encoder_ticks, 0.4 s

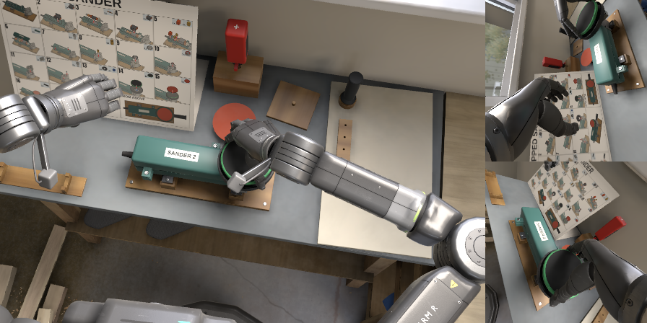R joints 96 40 -89 113 73 -58 41, 462 -39 136, -6 7 -100, 77 64 0, 96, tips 15 -14 123, 21 105 124, 4 101 126, -12 98 122, -28 96 106. L joints 136 68 -122 120 85 -46 -14, 485 258 222, 44 25 -86, -49 87 0, 63, tips 15 -8 124, 21 -86 126, 4 -86 126, -12 -86 121, -28 -88 109. Torso joints 257. Base. Camera 72 -94 1143, 36 5 -93, 16 -99 0
3135,2498,1035,3331,2882,1383,2510,96,15,-14,123,21,105,124,4,101,126,-12,98,122,-28,96,106,3594,2816,656,3416,3015,1520,1891,63,15,-8,124,21,-86,126,4,-86,126,-12,-86,121,-28,-88,109,257,0,0,2048

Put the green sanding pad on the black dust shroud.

3150,2465,1017,3374,2752,1279,2803,87,15,28,127,18,84,129,5,88,126,-11,93,123,-28,98,106,3592,2816,655,3416,3013,1522,1892,63,15,-7,124,21,-86,126,4,-86,126,-13,-86,121,-28,-88,109,258,0,0,2048
